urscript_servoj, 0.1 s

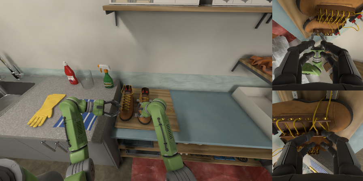R joints -18 -13 54 80 40 -102 -137, 577 2 123, 53 31 -79, -82 -4 -56, 17, tips 18 -15 146, 18 17 147, -18 15 146, -18 -15 147. L joints 24 3 25 101 122 -138 -131, 513 152 208, 34 -83 -45, 83 3 56, 14, tips 18 15 147, 18 -15 147, -18 -15 146, -18 15 147. Torso joints 673. Base. Camera 116 14 727, 74 4 -67, 6 -100 1
servoj([-0.3086, -0.2196, 0.9446, 1.3943, 0.6903, -1.7740, -2.3860]) # right
rq_move(222) # right
set_thumb([0.018, -0.015, 0.146]) # right
set_index([0.018, 0.017, 0.147]) # right
set_middle([-0.018, 0.015, 0.146]) # right
set_ring([-0.018, -0.015, 0.147]) # right
servoj([0.4217, 0.0541, 0.4361, 1.7625, 2.1280, -2.4140, -2.2897]) # left
rq_move(226) # left
set_thumb([0.018, 0.015, 0.147]) # left
set_index([0.018, -0.015, 0.147]) # left
set_middle([-0.018, -0.015, 0.146]) # left
set_ring([-0.018, 0.015, 0.147]) # left
set_torso([0.673])
set_base([0.000, 0.000, 0.0000])

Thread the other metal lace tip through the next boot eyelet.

servoj([-0.4135, -0.2165, 0.9888, 1.3882, 0.5406, -1.8738, -2.2397]) # right
rq_move(220) # right
set_index([0.018, 0.018, 0.147]) # right
rq_move(227) # left
set_thumb([0.018, 0.015, 0.146]) # left
set_middle([-0.018, -0.014, 0.146]) # left
set_base([0.000, 0.000, -0.0001])
